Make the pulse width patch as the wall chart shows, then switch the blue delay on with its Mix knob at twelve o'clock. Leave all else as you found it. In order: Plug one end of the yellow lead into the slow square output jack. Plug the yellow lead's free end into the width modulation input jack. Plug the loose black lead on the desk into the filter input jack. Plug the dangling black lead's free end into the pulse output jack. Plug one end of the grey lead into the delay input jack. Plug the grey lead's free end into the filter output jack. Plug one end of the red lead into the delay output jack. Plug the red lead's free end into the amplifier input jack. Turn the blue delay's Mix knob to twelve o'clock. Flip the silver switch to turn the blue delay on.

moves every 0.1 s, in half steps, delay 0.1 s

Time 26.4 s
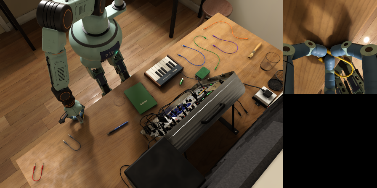C560 R404774372508599488445514582008t500485632i509504634m490505634e416633414

Rt500509495i488494489m512494489
Rt500509495i487493489m513493489
Rt500508496
hold
hold
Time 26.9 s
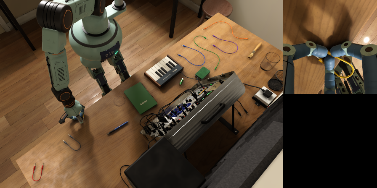C560 R404774372508599488445514582007t500487630i509505633m490505633e416634413

hold
hold
R500488500
R500474500
R500464500
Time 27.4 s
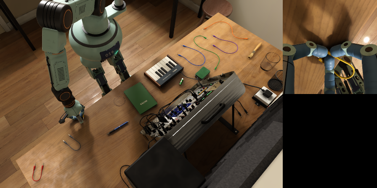C560 R404772372508599488445514582006t500488631i509504632m491504632e416631415

R500464500
R500468500t500505497i489497492m511497492
R500474500t500503498i491498494m509498494
R500484500
R500494500m509499494
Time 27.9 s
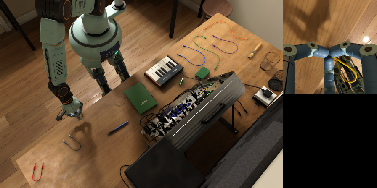C560 R404764372508599488445514582004t500489631i509503632m491503632e417626418

Ri490498494
hold
Ri490499494
Rt500505504i492499495m508499495
hold
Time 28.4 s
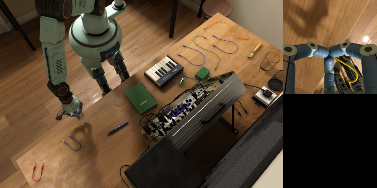C560 R404764372508599489445514582004t500489631i509503632m491504632e417626418

Rm508498495
Ri492497494
hold
Ri493497495
hold
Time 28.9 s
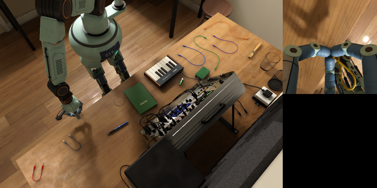C560 R404764372508599489445514582003t500492635i509504633m490505633e417626418

hold
hold
hold
hold
hold
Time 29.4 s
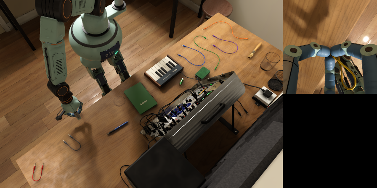C560 R404764372508599488445514582003t500492635i510504633m490505633e417626418

hold
R506480493
R515458483
R523434475
R529420471500496500500
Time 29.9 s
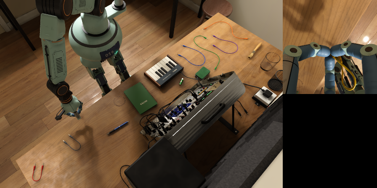C560 R407757370508599488445514582003t500492635i510504633m490505633e420621422

R537424477495486505500
R546438483489476509500
R547456494487470511500
R545472502486468513500
R543482503486468513500
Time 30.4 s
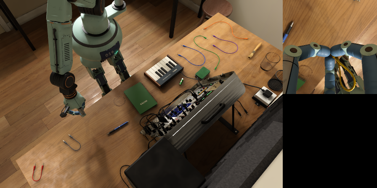C560 R418740365503598481429516569003t500492635i510504633m490505633e430610431

R541482503486468513500
R540482505486468513500
R540484505484468512500
R540484505484468512500
R540482505486468513500
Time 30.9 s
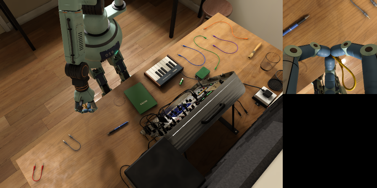C560 R429736366499595468410513542003t500492635i510504633m490505633e437605437

R540482505486470513500
R540482505484470512500
R540482505484468512500
R543482503486468513500
R543484503484470512500
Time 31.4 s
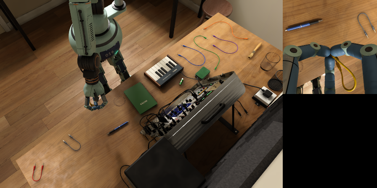C560 R440731367498589455401504512003t500492635i510504633m490505633e442602443

R542482505484470512500
R543480503484470514500
R543482503484470514500
R542484505484470514500
R542482505482470514500
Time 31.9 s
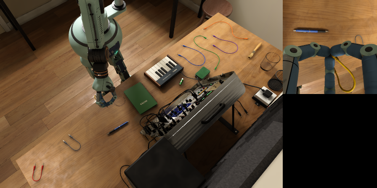C560 R451726367502581442402491484003t500492635i510504633m490505633e446599448

R542482505482470514500
R543482503482470514500
R543482503482470514500
R543482503480472513500
R542482505480472513500
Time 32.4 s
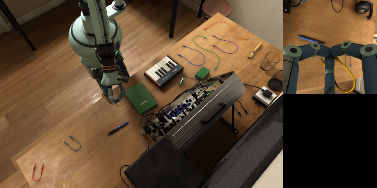C560 R463720368510571430412473461003t500492635i510504633m490505633e449598451

R544482506480472513500
R545482504479472515500
R545482504479474515500
R545482504478474513500
R545482504475474514500
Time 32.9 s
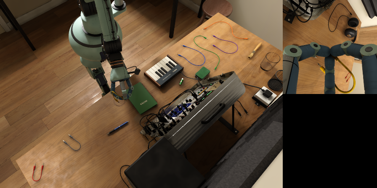C560 R476715369519558421429452448003t500492635i510504633m490505633e453599452

R546482504475474514500
R545480504475476514500
R546480504475476514500
R546482504474478514500
R546480504472478513500
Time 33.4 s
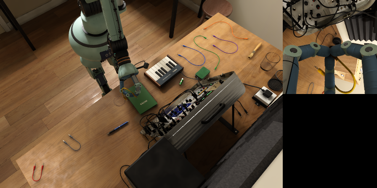C560 R489709370532542415450431447003t500492635i510504633m490505633e457601450

R546480504472478513500
R549480503472480513500
R549480503470482511500
R549480503470482511500
R551480503468482510500
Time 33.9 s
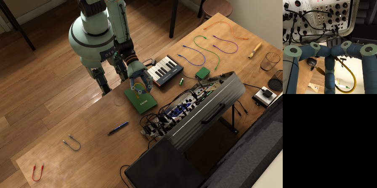C560 R502703371543523413468414461003t500492635i510504633m490505633e463605447

R551482502468484510500
R551488497471486509500
R549500486476488506500
R547512473482492504500
R542522466
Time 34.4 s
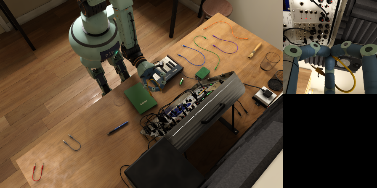C560 R516700369553505416480404481003t500492635i510504633m490505633e471614441

R537528462
R530526467
R522522473
R512510487
hold
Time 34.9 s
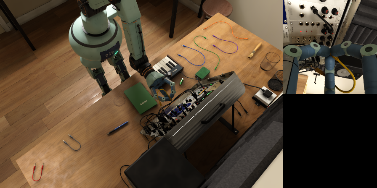C560 R525706361554504416480403483003t500492635i510504633m490505633e475621436

R500500500499500502500
hold
hold
hold
hold
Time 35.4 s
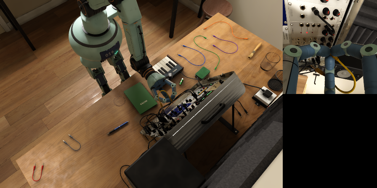C560 R525706361554504416481403484003t500492635i510504633m490505633e475621436

hold
hold
hold
hold
hold
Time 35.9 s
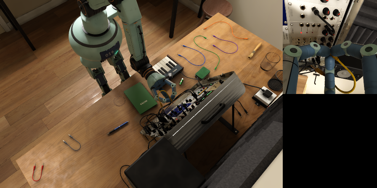C560 R525706361554504416481403483003t500492635i510504633m490505633e475621436

hold
hold
hold
hold
hold
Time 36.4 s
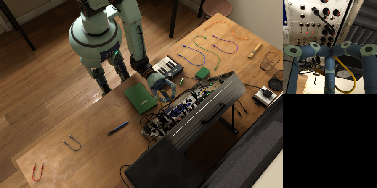C560 R525706361554504416481403483003t500492635i510504633m490505633e475621436

hold
hold
hold
hold
hold
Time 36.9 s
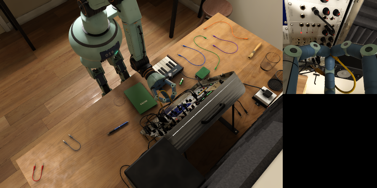C560 R525706361554504416481403483003t500492635i510504633m490505633e475621436

hold
hold
hold
hold
hold
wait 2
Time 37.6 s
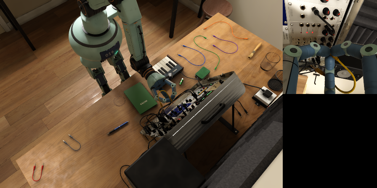C560 R525706361554504416481403483003t500492635i510504633m490505633e475621436

hold
hold
hold
hold
hold
hold
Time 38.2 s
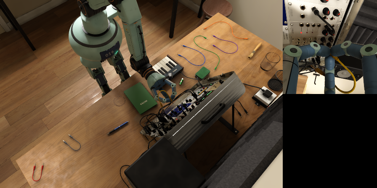C560 R525706361554504416481403483003t500492635i510504633m490505633e475621436

hold
hold
hold
hold
hold
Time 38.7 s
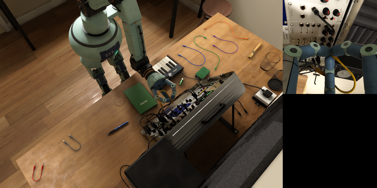C560 R525706361554504416481403483003t500492635i510504633m490505633e475621436

hold
hold
hold
hold
hold
hold
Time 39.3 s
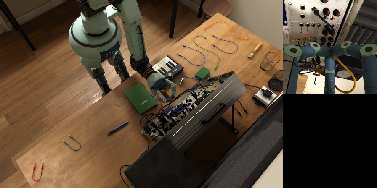C560 R525706361554504416481403483003t500492635i510504633m490505633e475621436

hold
hold
hold
hold
R506506493
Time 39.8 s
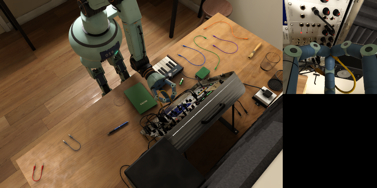C560 R525706361554504416481403483003t500492635i510504633m490505633e475621436

R514514485
R520516481
R522516479
R522516479500502500500
R520516481
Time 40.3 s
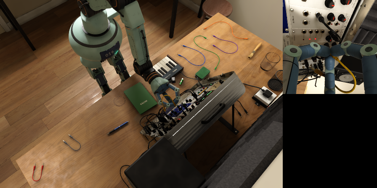C560 R530710355553504416481403484003t500492635i510504633m490505633e479627433

R517516482
R514512485
R508508492
hold
hold
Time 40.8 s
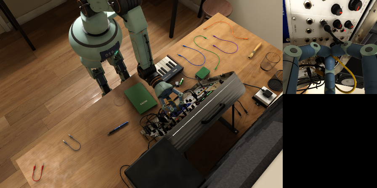C560 R533713352553504415481403484003t500492635i510504633m490505633e480630432

hold
hold
hold
hold
hold
hold
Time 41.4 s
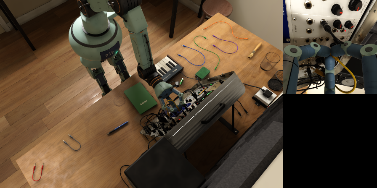C560 R533713352553504415481403484003t500492635i510504633m490505633e480630432

hold
R502502499
R505504497
R507506496
R507508496
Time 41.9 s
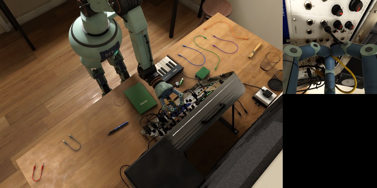C560 R534713352553504415481403484003t500492635i510504633m490505633e481631431

R507510498
R509508496
R507506496
R504504495
R502502494
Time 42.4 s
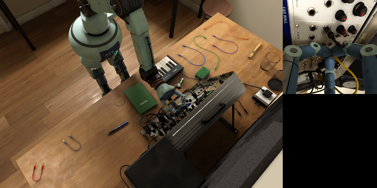C560 R535715351553504415481403483003t500492635i509505633m490505633e482633431

R502502494
R500500494
R500500492
R502502492
R501504496
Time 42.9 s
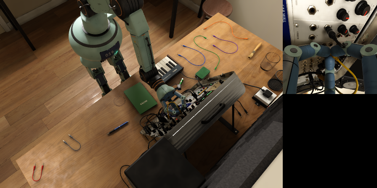C560 R536715349553504416481403484003t500492635i509504633m490505633e481633430

R501506498
R502508501
R502508501
R502510501t500502501
R502510499t500503502m507497495
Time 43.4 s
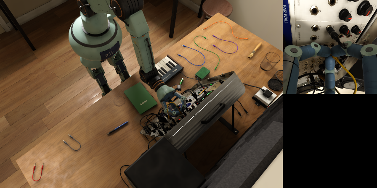C560 R535716349553503415481403484003t500493635i510505633m490505633e482634430

R505510495i494496496
R508508494t500502502
R508508492t500502501i494495495
R508510492
R502502499
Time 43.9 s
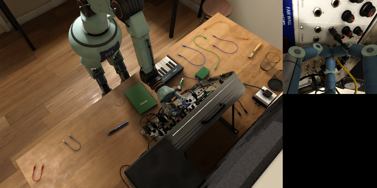C560 R536717349553503415480403484003t500496637i510507633m490507633e482635429

hold
hold
hold
hold
hold
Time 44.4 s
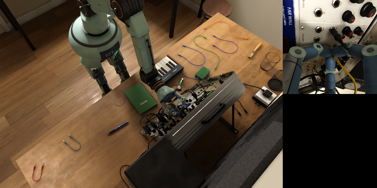C560 R536717349553504415481403483002t500496637i510507633m490507633e482635429

hold
hold
R505502497
R507500498
R509498498
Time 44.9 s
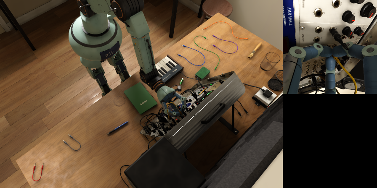C560 R536717349553504415481403483003t500496637i510507633m490507633e482635430

R509500498
R508504500
R506506500
R504506499
R501506498
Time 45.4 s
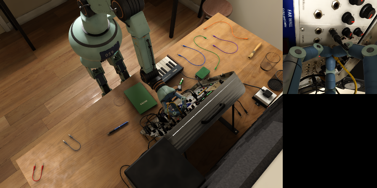C560 R536717350553504415480403484003t500496637i510507633m490507633e483635430

R499508496
R500506494
R500504494
R502500492
hold
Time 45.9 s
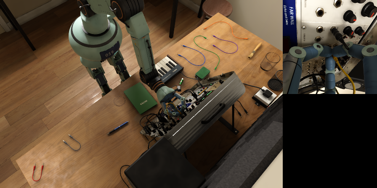C560 R536718349553504416481403484002t500496637i510507633m490506633e482635429

R504498493
R506496493
R508496494
R507498496
R507500496
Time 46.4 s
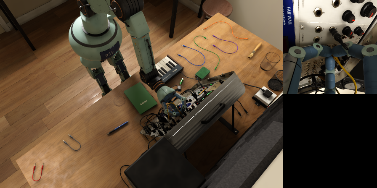C560 R536717349553504415481403483003t500496637i510506633m490506633e482635430

R505502497i494496495
hold
hold
hold
R505502497i494496496
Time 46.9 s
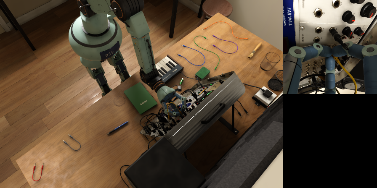C560 R536717349553504415481403483003t500496637i510507633m490506633e482635430

R505506497
R505508497
R505508497
R505510497
R505508497
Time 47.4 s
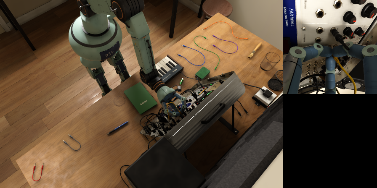C560 R536718349553503415480403484003t500497637i510508633m490507633e483636429

R505506495
Rt500502501
R503506497
R503508497
hold
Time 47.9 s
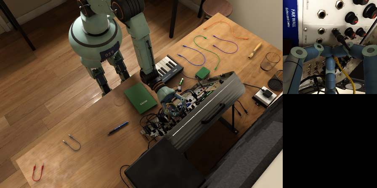C560 R536719349553504415480403484003t500497638i510508633m490507633e483636429

R505508497
hold
R507506496
hold
R507506496
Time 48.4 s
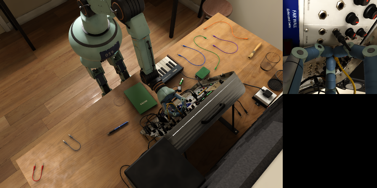C560 R536719349553503415480403484003t500498638i510509633m490508633e483636429

hold
hold
hold
R506506493
hold
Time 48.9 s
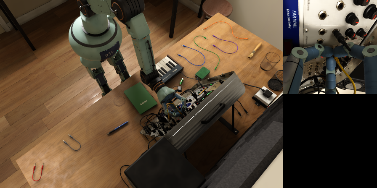C560 R536719349553503415480403484003t500498638i510509633m490508633e483636429

hold
hold
R504504499t500486494i503498499m497500499
R501504502t500479493i507499499m494501499
R501504504t500478492i508500499m493502499
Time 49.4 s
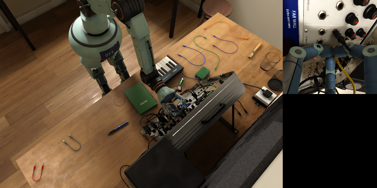C560 R536719349553504415480403483009t500491631i511509633m488507632e483636429

Rt500481497i508499499m495502500
Rm499501500
Rt500491503
Rt500494505
Rt500495506i503497500
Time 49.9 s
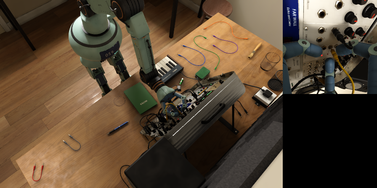C560 R536718350553505415481403483024t500478626i517510632m484509632e482635429

Rt500496507i502497501
Rt500496507
Rt500497507i501496501
Rt500497506
Rt500498505
